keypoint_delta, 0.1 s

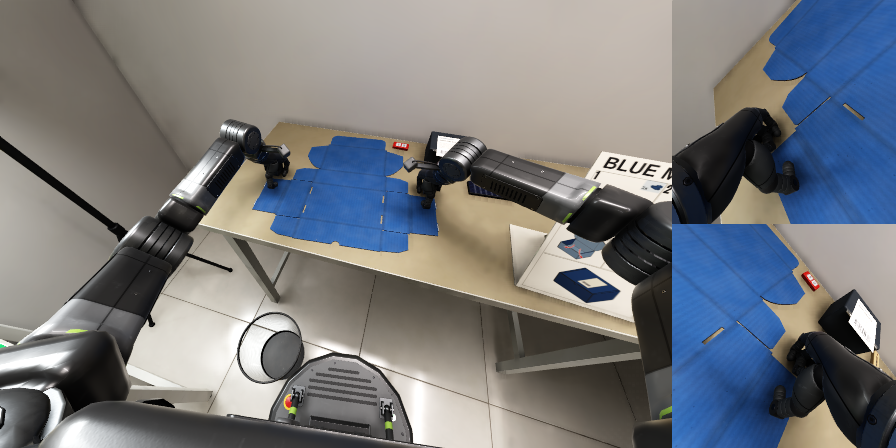R 254 507 476, -1 99 -13, 5 13 99, 27, tips 16 18 106, 16 75 107, 6 44 75, -10 40 66, -21 39 60. L -192 507 560, -4 99 -13, -32 -13 -94, 27, tips 17 -18 106, 16 -76 107, 6 -44 74, -10 -40 66, -21 -39 60. Base. Head 7 47. Camera 1306, -1 80 60, 100 1 0

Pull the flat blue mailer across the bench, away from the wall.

R498503490496500496501501505t500501499i499501501m499500499r500500500l500500500 L498502492497499503499499493t499501501i500501501m500500500r500500500l500500500 B500500500
